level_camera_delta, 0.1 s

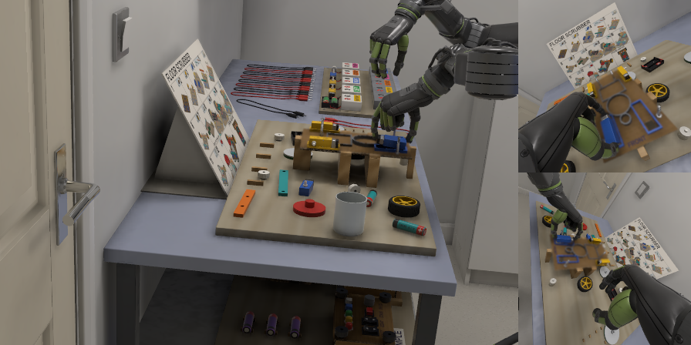R 350 410 1961, 0 100 0, -78 0 -63, 37, tips 15 21 124, 24 73 125, 6 73 125, -10 40 66, -22 39 60. L 331 503 1714, -2 98 20, 100 4 -7, 40, tips 15 -9 125, 15 -85 125, 6 -45 63, -10 -42 56, -22 -42 51. Base. Camera 1453, 2 34 94, 100 -6 0

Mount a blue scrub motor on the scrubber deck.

R500500500500500500499t500500500i500500500m500500500r500500500l500500500 L500504499501500500485t501482499i502518498m500500500r500500500l501501500
